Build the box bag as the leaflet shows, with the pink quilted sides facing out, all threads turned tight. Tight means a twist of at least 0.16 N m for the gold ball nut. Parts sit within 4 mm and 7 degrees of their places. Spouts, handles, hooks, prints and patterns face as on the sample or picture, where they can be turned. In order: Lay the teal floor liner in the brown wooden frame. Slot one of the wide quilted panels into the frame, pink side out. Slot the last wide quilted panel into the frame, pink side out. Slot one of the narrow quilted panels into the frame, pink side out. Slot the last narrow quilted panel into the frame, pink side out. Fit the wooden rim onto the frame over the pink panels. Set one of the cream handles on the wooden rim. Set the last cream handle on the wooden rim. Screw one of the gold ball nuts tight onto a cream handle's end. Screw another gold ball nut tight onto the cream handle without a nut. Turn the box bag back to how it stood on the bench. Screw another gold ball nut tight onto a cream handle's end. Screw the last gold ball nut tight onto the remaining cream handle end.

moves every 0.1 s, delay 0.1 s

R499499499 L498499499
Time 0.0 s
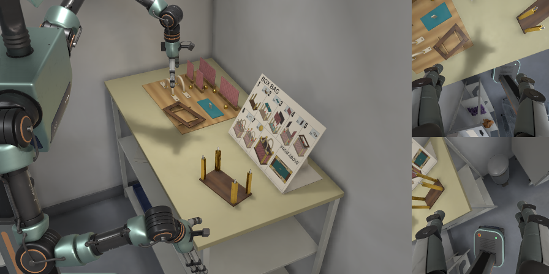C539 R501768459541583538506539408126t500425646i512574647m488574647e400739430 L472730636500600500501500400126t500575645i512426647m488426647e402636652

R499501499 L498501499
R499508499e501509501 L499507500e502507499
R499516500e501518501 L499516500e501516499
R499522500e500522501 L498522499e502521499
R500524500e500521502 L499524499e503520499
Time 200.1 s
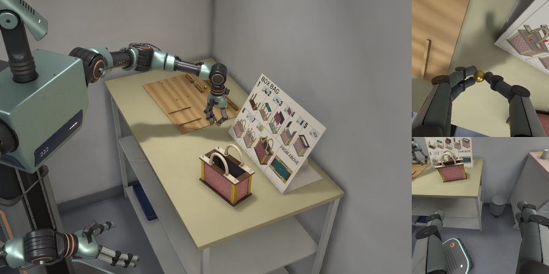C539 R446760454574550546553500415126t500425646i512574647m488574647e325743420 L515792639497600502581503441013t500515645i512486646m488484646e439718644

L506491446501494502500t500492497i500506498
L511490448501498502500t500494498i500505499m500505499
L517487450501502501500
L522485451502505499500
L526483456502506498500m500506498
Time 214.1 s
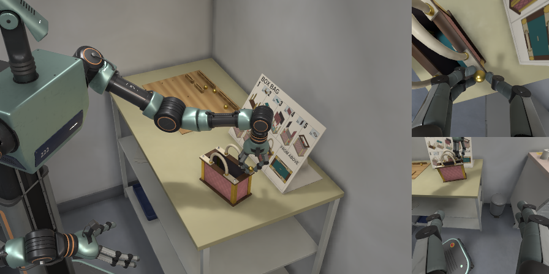C539 R446760454574550546553500415126t500425646i512574647m488574647e324743420 L546779556493599508600507503017t500518645i512484646m488484646e473731569

L499497501506456499500
L499497501508446498500
L499497501509444496500t500501500i500498500m500498500
L499497501509445495500t500501500
L498497501509445495500
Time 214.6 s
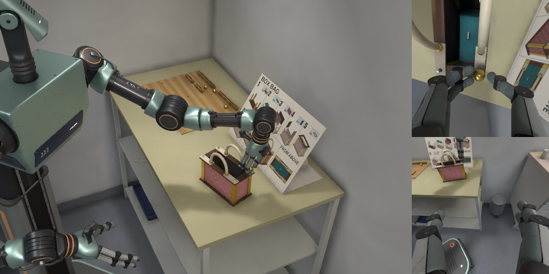C539 R446760454574550546553500415126t500425646i512574647m488574647e324743420 L546778556489599513566498575023t500521645i512480646m488481646e475727567

L498497501508444494500
L497497501508444492500
L497497501507445492500
L498497500507444492500
L498498501507445492500
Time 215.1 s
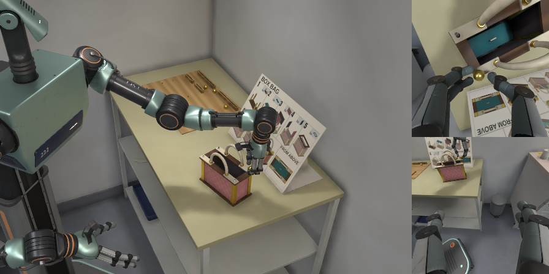C539 R446760454574550546553500415126t500425646i512574647m488574647e324743420 L545777556487598514460482590025t500522645i512480646m488480646e475725566

L498499500508444492500
L498500500507445492500
L499498499507445492500
L498499500507444492500
L499499500507445492500
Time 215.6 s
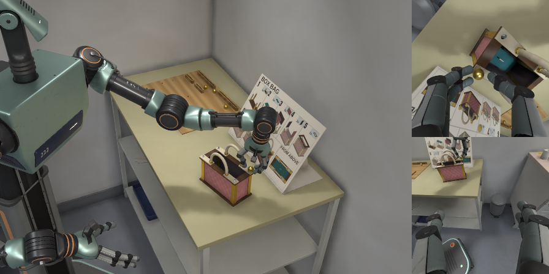C539 R446760454574550546553500415126t500425646i512574647m488574647e324743420 L545777555487598514401486509025t500522645i512480646m488480646e475726566

L499500500508445492500
L499499500508444492500
L499500500507445492500
L499500500507444492500
L499501500507444492500
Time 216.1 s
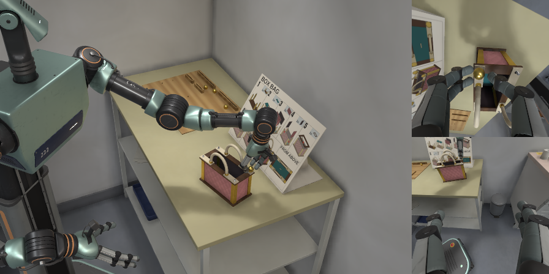C539 R446760454574550546553500415126t500425646i512574647m488574647e324743420 L545778555487598514433501426025t500522645i512480646m488480646e475725565

L500501500507445491500
L500501501507444491500
L499500501505445491500
L499501502504445491500
L499501502503445491500t500496500i500503500m500503500
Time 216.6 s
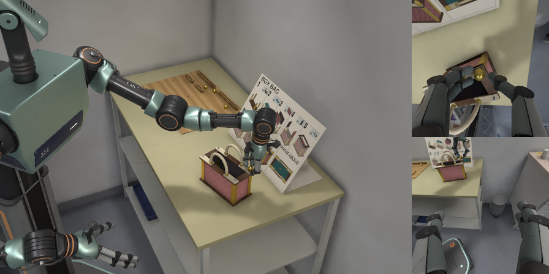C539 R446760454574550546553500415126t500425646i512574647m488574647e324743420 L546779555489599512539515409025t500522645i512480646m488480646e475727567

L499501502502444491500t500495500i500504500
L499500502502448492500t500495500m500503500
L499500501501467496500i500504500m500503500
L499499501500488499500i500500501m500499500
Lt500494497i500504498m500503499
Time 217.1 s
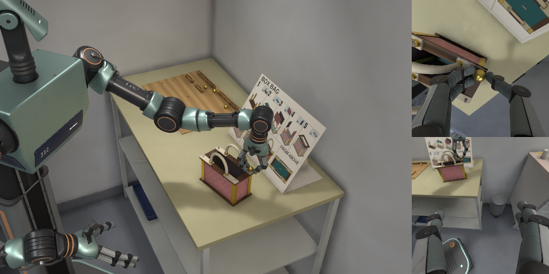C539 R446760454574550546553500415126t500425646i512574647m488574647e324743420 L546779555493599508590510457017t500517646i512483646m488484646e473730569

Lt500488495i500508497m500507498
Lt500485494i500511496m500510497
Lm500508497
L498498501500504500500t500486494i500512496m500508497
L498499500498523501500t500485494
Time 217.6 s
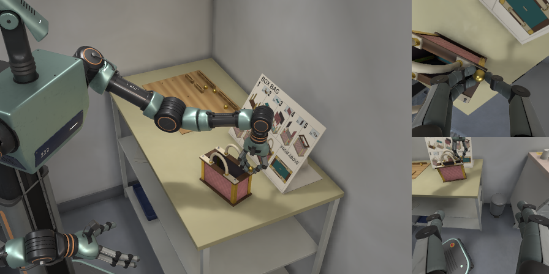C539 R446760454574550546553500415126t500425646i512574647m488574647e324743420 L546779555492599508589510457012t500515645i512484646m488486645e473730569

L498499500497543503500i500513496m500509497
L498499500496554504500
L498499500496555505500
L498499501496555504500t500487494i500512495m500508497
L498499501496556504500t500488495i500511496
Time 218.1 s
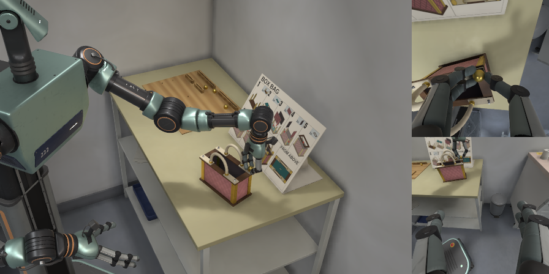C539 R446760454574550546553500415126t500425646i512574647m488574647e324743420 L546779555492599508528510404012t500514645i512484646m488486645e473731569

L498499501496557504500t500489495i500510496m500507497
L498499501496557505500
L498499501495556505500t500489496i500509497
L498499501495556505500
L498499501496556504500t500488495i500510497
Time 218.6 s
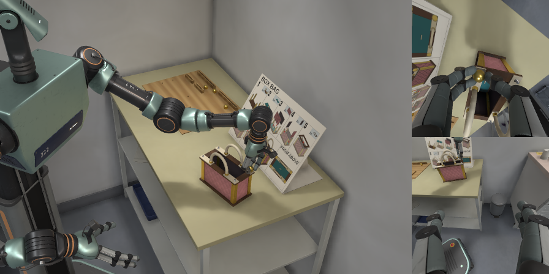C539 R446760454574550546553500415126t500425646i512574647m488574647e324743420 L545779556493599508424499436012t500515645i512485646m488486645e472731569

L498499501496556504500i500509497
L499499501496556505500
L499499501496556505500t500489495i500508497m500506498
L499498501496556505500
L499499501496556505500
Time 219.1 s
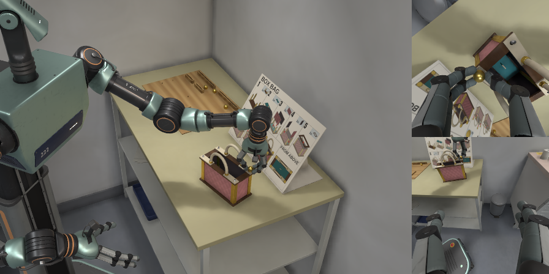C539 R446760454574550546553500415126t500425646i512574647m488574647e324743420 L545779556493599508403492523012t500515645i512485645m488487645e472732570

L499499501496556505500
L499499501496557505500
L499499501496557505500t500487494i500509497
L499499501496556505500
L499499500496556505500
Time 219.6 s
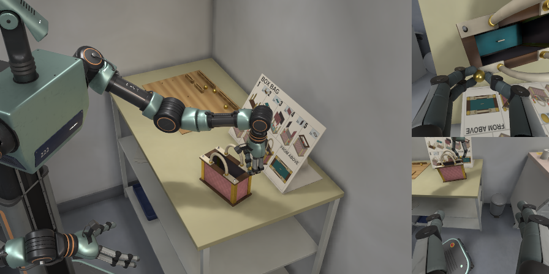C539 R446760454574550546553500415126t500425646i512574647m488574647e324743420 L546780556493599508482491598012t500515645i512485645m488487645e472731570

L499499500496555504500
L499499500496555504500
L499499500496556505500
L499499500496557505500
L499499500496556504500t500490496i500507498m500505499
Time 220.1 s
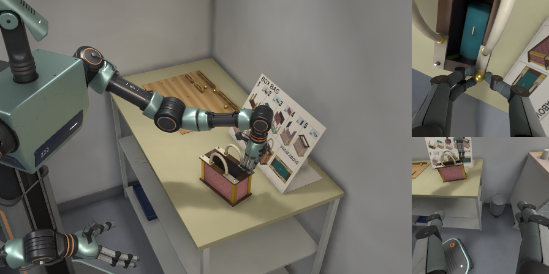C539 R446760454574550546553500415126t500425646i512574647m488574647e324743420 L546780556493599508575501566012t500515645i512485646m488487645e473730569

L498499500496556504500t500497499i500503499m500502500
L498499500496553504500t500501500i500499500m500499500
L498499501498533503500t500502500i500498500m500498500
L499498501500509501500t500503500i500497500m500496500
L499497501503479499500
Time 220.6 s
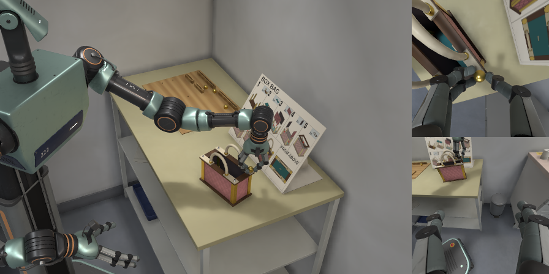C539 R446760454574550546553500415126t500425646i512574647m488574647e324743420 L546780556492599508600507502016t500517645i512483646m488485645e473730569

L499497501506456498500t500502500i500499500
L499497501508446497500m500500499
L499497501509445496500t500502500m500501500
L499497500509445495500m500501500
L498497500509445495500m500500501
